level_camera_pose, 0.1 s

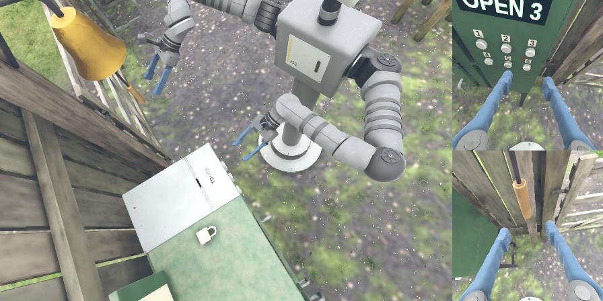R -388 682 523, -64 66 -38, -51 0 86, 70. L -66 865 294, -68 61 -40, -50 0 86, 60. Camera 1942, -14 94 32, 99 15 0
R403670381436566462449500586070 L483716324432561460450500586060

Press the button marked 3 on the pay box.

R405670382436567462449500586070 L484716324432562460450500586060
